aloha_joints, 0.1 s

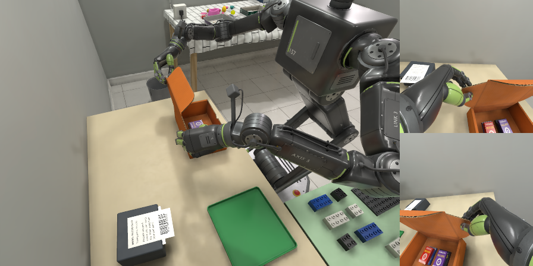R joints 45 50 -38 100 71 -49 56, 570 -166 962, 8 76 -64, 99 -11 0, 1, tips 15 39 125, 21 55 126, 4 55 126, -12 56 122, -28 57 109. L joints 53 51 -51 101 66 -42 65, 578 143 962, 11 -75 -65, -99 -12 -3, 10, tips 15 -34 124, 24 -60 125, 6 -57 125, -10 -41 66, -21 -39 59. Torso joints 382. Base. Camera 683 554 1415, -23 -65 -73, -94 33 1
[0.920, 0.891, -0.885, 1.760, 1.158, -0.734, 1.127, 0.10, 0.015, -0.034, 0.124, 0.024, -0.060, 0.125, 0.006, -0.057, 0.125, -0.010, -0.041, 0.066, -0.021, -0.039, 0.059, 0.783, 0.869, -0.667, 1.749, 1.239, -0.849, 0.976, 0.01, 0.015, 0.039, 0.125, 0.021, 0.055, 0.126, 0.004, 0.055, 0.126, -0.012, 0.056, 0.122, -0.028, 0.057, 0.109, 0.382, 0.000, 0.000, 0.000]

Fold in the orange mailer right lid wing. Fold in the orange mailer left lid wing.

[0.921, 0.891, -0.885, 1.760, 1.158, -0.734, 1.127, 0.02, 0.015, -0.038, 0.124, 0.024, -0.056, 0.125, 0.006, -0.052, 0.125, -0.010, -0.041, 0.066, -0.021, -0.039, 0.059, 0.783, 0.870, -0.667, 1.749, 1.240, -0.849, 0.976, 0.00, 0.015, 0.044, 0.123, 0.021, 0.052, 0.125, 0.004, 0.054, 0.125, -0.012, 0.050, 0.122, -0.027, 0.051, 0.109, 0.382, 0.000, 0.000, 0.000]
